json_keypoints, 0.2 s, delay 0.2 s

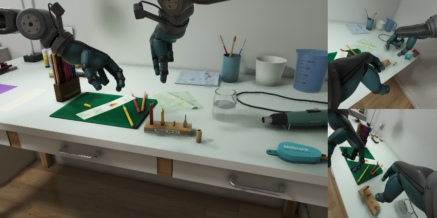R 482 -177 172, -1 0 -100, 85 52 0, 27, tips 15 18 124, 15 76 125, 6 43 74, -10 40 66. L 412 -66 155, -46 -63 -63, -89 38 26, 51, tips 15 -14 124, 24 -80 125, 7 -80 125, -10 -40 66. Base. Camera -123 -373 372, 86 27 -43, 29 -96 0
{"right": {"points": [483.1, -176.7, 291.7, 462.2, -188.8, 171.8, 502.4, -164.3, 171.6], "thumb": [14.7, 17.6, 124.3], "index": [15.1, 76.1, 125.3], "middle": [6.2, 43.3, 74.4], "ring": [-10.0, 40.4, 65.7]}, "left": {"points": [467.3, 9.5, 229.6, 380.8, -52.6, 163.9, 443.7, -79.9, 145.3], "thumb": [15.1, -14.1, 124.4], "index": [23.8, -80.0, 125.3], "middle": [6.7, -80.4, 125.3], "ring": [-10.1, -40.2, 66.4]}, "base": [0.0, 0.0, 0.000]}

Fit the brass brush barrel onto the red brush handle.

{"right": {"points": [482.9, -176.7, 291.3, 461.2, -189.5, 171.4, 503.2, -163.8, 171.2], "thumb": [14.7, 16.1, 124.4], "index": [15.0, 77.4, 125.3], "middle": [6.9, 43.4, 73.9], "ring": [-9.9, 40.4, 65.9]}, "left": {"points": [471.0, 33.5, 191.2, 393.1, -55.2, 149.0, 460.5, -80.8, 140.8], "thumb": [15.2, -13.1, 124.5], "index": [23.8, -80.6, 125.4], "middle": [6.9, -80.8, 125.4], "ring": [-10.1, -40.4, 66.0]}, "base": [0.0, 0.2, 0.000]}
